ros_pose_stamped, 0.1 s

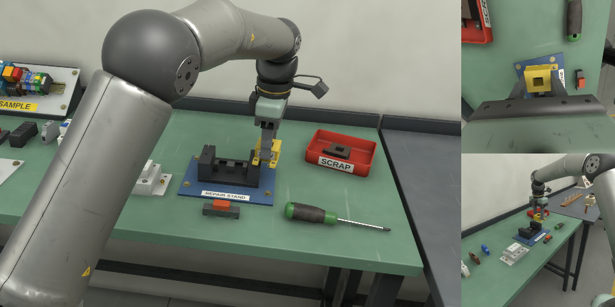R 567 -258 95, 0 0 -100, -99 13 0, 47. Camera -161 -262 535, 84 9 -54, 14 -99 4
pose: {position: {x: 0.5673, y: -0.2582, z: 0.0954}, orientation: {x: 0.659, y: -0.753, z: 0.000, w: 0.001}}
gripper: {position: 0.0472}

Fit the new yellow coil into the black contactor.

pose: {position: {x: 0.5734, y: -0.2063, z: 0.0893}, orientation: {x: 0.691, y: -0.723, z: 0.000, w: 0.001}}
gripper: {position: 0.0372}
